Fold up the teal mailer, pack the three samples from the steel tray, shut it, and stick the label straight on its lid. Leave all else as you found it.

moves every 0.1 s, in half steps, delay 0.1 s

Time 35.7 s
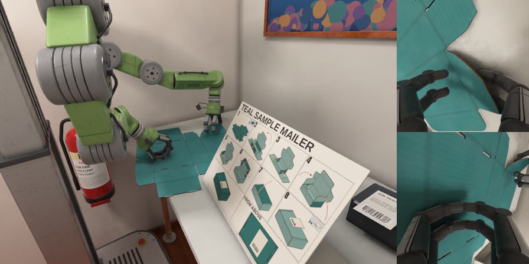C525 R461616457557577527570437533000t518496629i518505629m482508630r482498629e442555366 L511616500491596473532528590049t518533632i518468631m482468631r482533631e447537491

L492470494516518494500
L487462498515522493500
L483456500508522496500r500497500
L482452502501524498500r500496500
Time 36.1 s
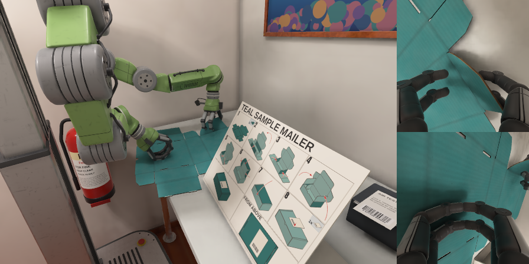C525 R460616457557577526570437533000t518496629i518505629m482508630r482498629e442555366 L509609499492599485545517588049t518533632i518468631m482468631r482536632e441543486

L479452502500524500500r500495499
L472448502501526498500r500494499
L463442501501532496500r500494498
L456440501502536494500r500493498
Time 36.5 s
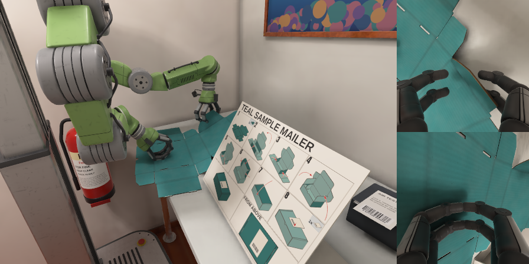C525 R461616457557578526570437533000t518496629i518505629m482508630r482498629e442555366 L504599500492599487561515578049t518533632i518468631m482468631r482535633e437544484

L451442500504536491500
L445448499505536489500r500493498
L441454498506536487500
L436460497506536487500r500494498
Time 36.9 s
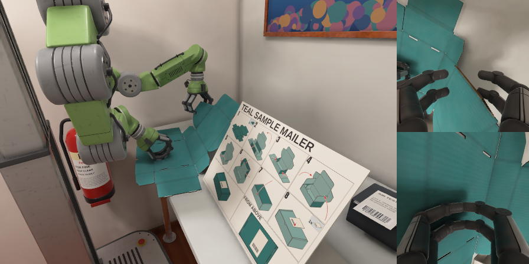C525 R460616457557577526570437533000t518496629i518505629m482508630r482498629e442555366 L493587500498600493580506560049t518533632i518468631m482468631r482533632e426546481

L435468496508536488500
L433474495510536490500
L431480494510536490500
L424486491510532490500
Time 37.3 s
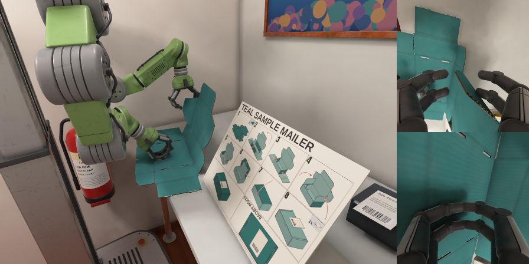C525 R460616457557577526570437533000t518496629i518505629m482508630r482498629e442555366 L479580499507600499593494537049t518533632i518468631m482468631r482531631e411549477

L413494486508524491500r500497499
L403504482505516493500r500498499
L398516479
L398530479r500499499
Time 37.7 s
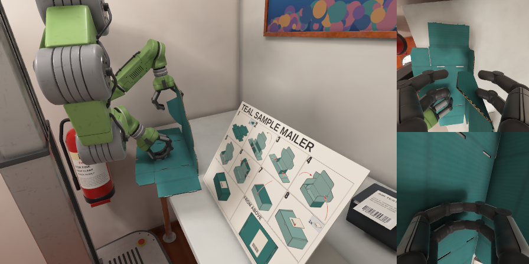C525 R460616457558577526570437533000t518496629i518505629m482508630r482498629e442555366 L460579496514599503596485523049t518533632i518468631m482468631r482531631e392554470

L401544478501502503500
L408556478r500499499
L420562482
L437558486499500502500
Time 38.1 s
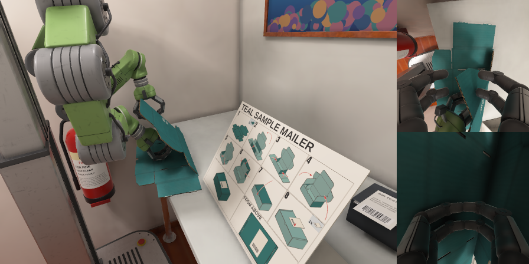C525 R460616457558577527570437533000t518496629i518505629m482508630r482498629e442555366 L440589492514599504596485522049t518533632i518468631m482468631r482532631e372560460

L461542490r500499500
L482524495
L503502499
L523478506
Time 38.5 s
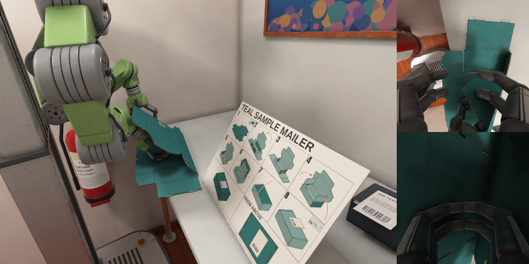C525 R460616457558577527570437533000t518496629i518505629m482508630r482498630e442555366 L433596490514599503596486522049t518533632i518468631m482468631r482533631e361561454

L544458511
L563448514r500500501
L580446518
L590452521
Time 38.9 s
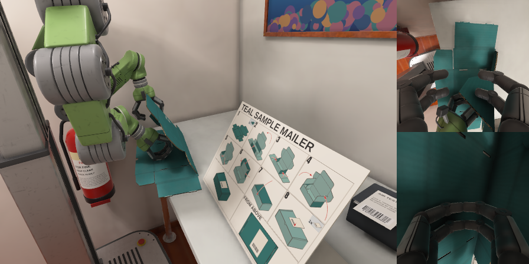C525 R460616457558577527570436533000t518496629i518505629m482508630r482498630e442555366 L443586493514599503597486522049t518533632i518468631m482468631r482531631e371560460

L597462521r500501501
L600472520499498502500r500501501
L602484521498496503500r500502501
L595496517495490507500
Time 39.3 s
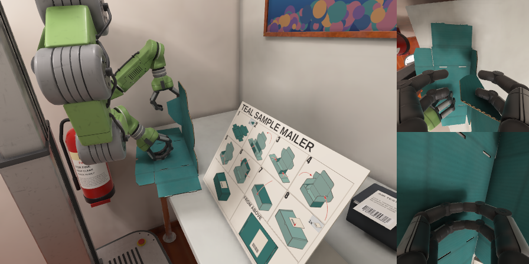C525 R460616457558577526570436533000t518496629i518505629m482508630r482498630e442555366 L464579497512599502597488523049t518533632i518468631m482468631r482532632e391554470

L583504511492478509500
R499512497 L570512519492472509500r500501500
R499502497 L564520541493472507500
R499486497 L549522563494476505500
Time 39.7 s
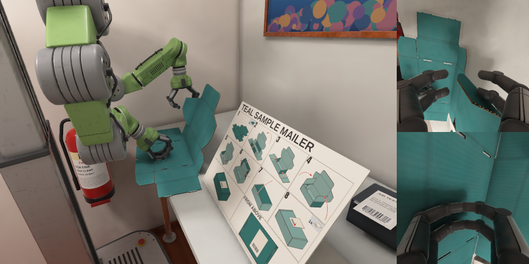C525 R460616457558577526570437533000t518496629i518505629m482508630r482498630e442555366 L481581501504600498592498539049t518533632i518468631m482468631r482533632e410548476

R499462497t500515488 L522516578495482504500
R497450501r500525478 L500508575498488503500r500499500
R496458499 L493502553500492500500
R497474498 L494500530
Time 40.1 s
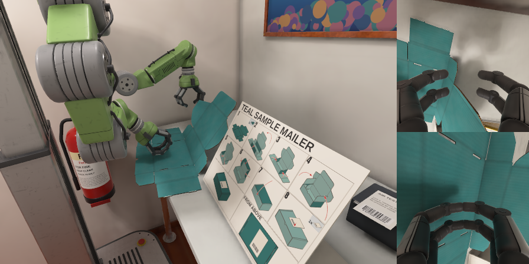C525 R461608457558577527570436533000t518495629i518505630m482506630r482497630e442553365 L485584516500600494587503550049t518533632i518468631m482468631r482533632e420545485

L497500512
hold
Rm500472477r500525478
Rt500511491i500478483m500476482r500521483 L498500499e491454496
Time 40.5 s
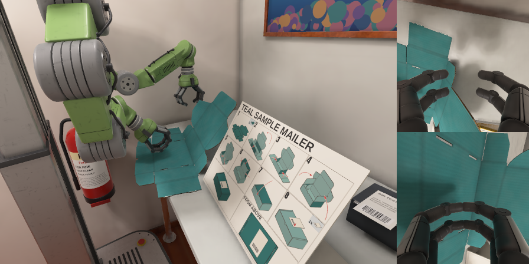C525 R460606456558577527569436533000t518495629i518505630m482506630r482497630e442552365 L485584519501600494586502550049t518533632i518468631m482468631r482533632e421545487

Rt500507493i500484488m500482487r500515487 Le491454496
Rt500503496i500490493m500488492r500509492
Rt500499499i500497497m500494496r500503496
Rt500497501i500501500m500499499r500500499
Rt500497501r500500499 B498500499
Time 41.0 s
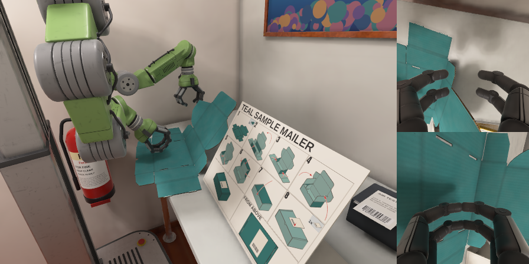C525 R460606456558577527569436533000t518493628i518504629m482506630r482495629e442552365 L485584519501600494586502550049t518533632i518468631m482468631r482533632e420545487

B496499497
Rt500502499i500496497m500495496r500504497 B494499496
Rt500510493i500486489m500485488r500514489 B493498496
Rt500516488i500478481m500478480r500522481 B494499496
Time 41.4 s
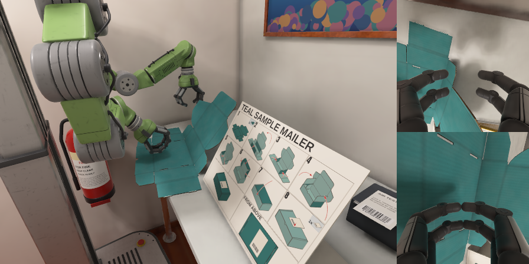C525 R460606455559577526570436532000t518491629i518505629m482507630r482494629e441552364 L485584517501600494587502550049t518533632i518468631m482468631r482533632e420546485

Rr500521482
Rt500509494i500485489m500484488r500516488
Rt500505497i500490494m500490493r500510493 B499500500
Rt500501499i500496498m500495497r500504497
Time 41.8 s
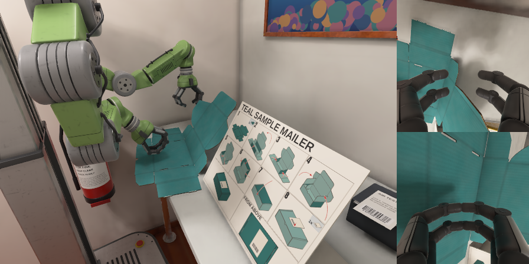C525 R458606453559576526570436531000t518493627i518504627m482505628r482495627e439553363 L484584515501600495587502549049t518533632i518468631m482468631r482533632e419545484

Rt500496502i500503502m500502501r500498501 B499499499
Rr500497501 B499499499
Ri500503501m500502501r500498501 B498499499
Rt500502499i500497498m500497498r500502499 B497500499
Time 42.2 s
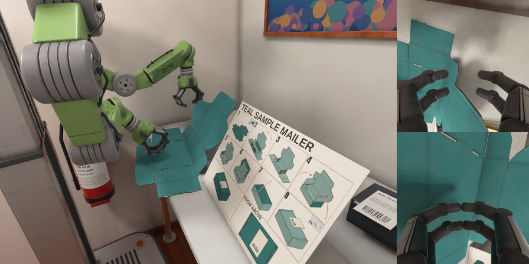C525 R458606453559577526570436531000t518490629i518505629m482507629r482493628e439552362 L484584515501600494587502549049t518533632i518468631m482468631r482533632e419546484

Rt500500501i500502502m500503502r500497502 B497500498
Rt500501501i500501502m500502502r500498502 B497499498
Rt500501501m500502502r500498502 B497499498
Rt500502501i500500501m500499501r500500501 B497499498
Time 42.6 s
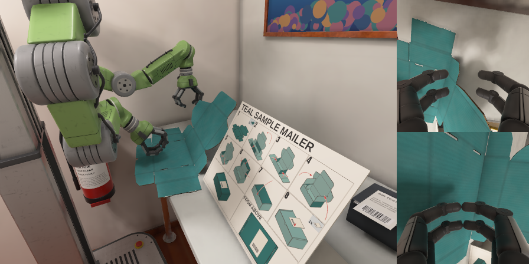C525 R458606452559577525570436531000t518490630i518506630m482509630r482491630e438552361 L483584514501600494587502549049t518533632i518468631m482468631r482533632e418546483

Rt500503500i500499500m500498500r500502500 B496499497
Rt500503500m500497500 B496499497
Rt500503500r500503500 B496500497
Rt500503498i500493496m500495497r500505497 B496499497
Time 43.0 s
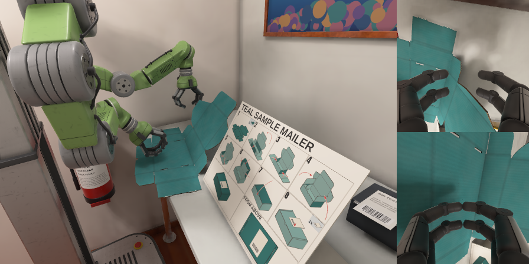C525 R457606450559577525570436530000t518493630i518507631m482507631r482492630e436553359 L483584512500600494588502548049t518533632i518468631m482468631r482533632e418546481

Rt500507495i500487492m500489492r500511493 B495499497
Rt500503498i500493496m500495497r500504497 B495499497
Rt500500499i500498499m500499500r500501500 B495499497
Rr500500499 B495499497
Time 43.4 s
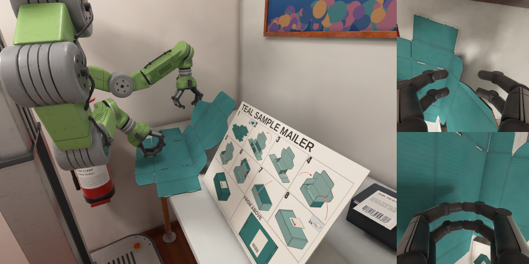C525 R456606448559577524571436530000t518494630i518505630m482506629r482494629e434553358 L483584510500600494588502547049t518533632i518468631m482468631r482533632e417546480

Rt500500499m500499499r500500499 Lr500500499 B495499497
Rr500501499 B495499496
B494499496
B494499497
